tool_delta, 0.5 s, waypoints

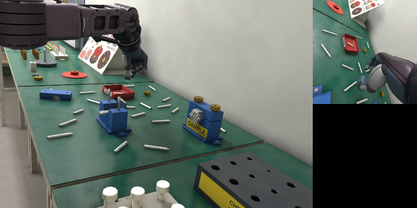R -53 201 794, 10 99 -3, 22 0 97, 9, tips 15 24 91, 15 55 92, 5 37 62, -8 34 55, -18 33 50. Base. Camera 312, 4 32 95, 99 -11 0

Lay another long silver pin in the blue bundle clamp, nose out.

R474585543504510567501i500500500m500500500r500500500l501500499
